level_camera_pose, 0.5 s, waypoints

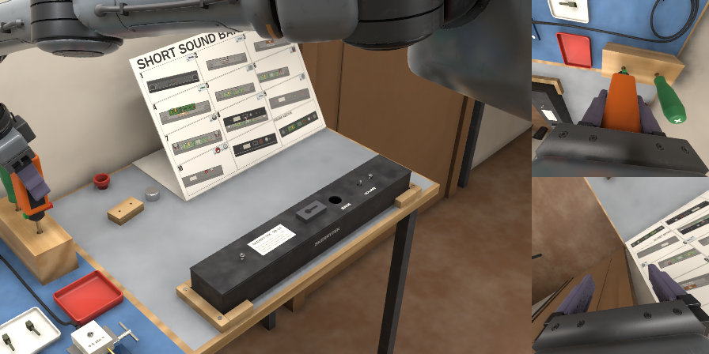R 159 599 1388, 0 100 0, -93 0 -38, 94. L -388 661 903, 22 95 20, -66 0 75, 46. Base. Camera 835, 0 58 81, 100 0 0
R540650597500600500407500462094 L403665476522595520434500575046 B500500500

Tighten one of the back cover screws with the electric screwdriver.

R540650597500600500408500462094 L409645478523595520434500575036
